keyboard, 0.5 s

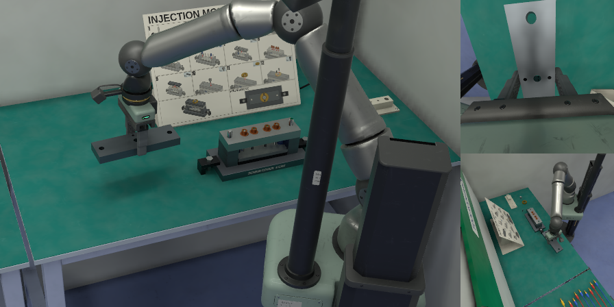R -149 1049 1394, -1 100 0, -46 -1 89, 58. Base. Camera 1173, 4 61 79, 100 -7 0

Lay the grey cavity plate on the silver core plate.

> d112 r15 w44 e2 x10
